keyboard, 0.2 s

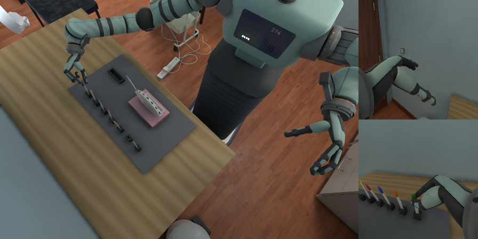R -335 723 453, 49 65 -58, -73 -6 -68, 0, tips 13 29 104, 14 44 105, 6 37 57. L 313 435 115, -76 54 -36, -19 35 92, 81, tips 13 10 103, 18 -89 104, 3 -89 105. Base. Camera 829, 7 92 39, 100 -8 0

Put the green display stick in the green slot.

R> middle -1 -3 0
